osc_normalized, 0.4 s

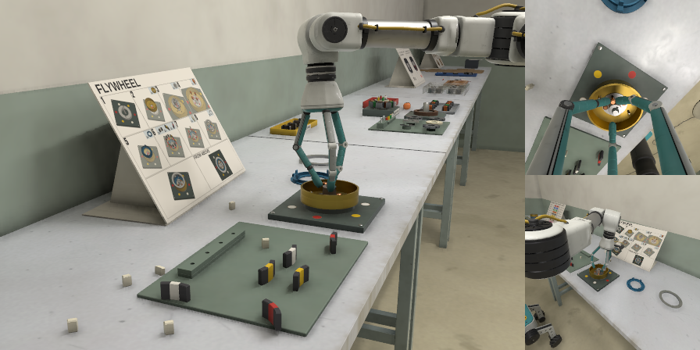R 525 -423 52, -10 9 -99, -100 -2 9, 35, tips 0 -11 200, 11 7 200, -41 24 200. Base. Camera 207 598 356, 39 -88 -26, -91 -41 0

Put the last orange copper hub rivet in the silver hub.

[0.003, -0.003, -0.019, 0.000, 0.000, 0.000, 0.65, 0.000, 0.000, 0.000, 0.000, 0.000, 0.000, 0.000, 0.000, 0.000, 0.000, 0.000, 0.000]
